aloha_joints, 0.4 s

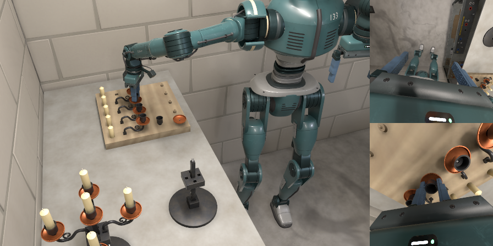R joints 100 55 107 95 89 64 139, -1 -668 958, 3 -6 -100, 95 -31 4, 27. L joints 117 13 -89 85 -64 99 -105, 416 -4 1257, 0 0 -100, 0 -100 0, 110. Torso joints 494. Base. Camera 1214 -563 1780, -77 7 -63, 10 99 -2
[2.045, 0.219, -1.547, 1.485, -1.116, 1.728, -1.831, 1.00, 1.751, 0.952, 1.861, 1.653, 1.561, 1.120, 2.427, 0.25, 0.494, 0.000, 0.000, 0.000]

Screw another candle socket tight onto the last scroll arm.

[2.045, 0.219, -1.547, 1.486, -1.116, 1.728, -1.831, 1.00, 1.755, 0.952, 1.860, 1.654, 1.565, 1.121, 2.484, 0.00, 0.494, 0.000, 0.000, 0.000]
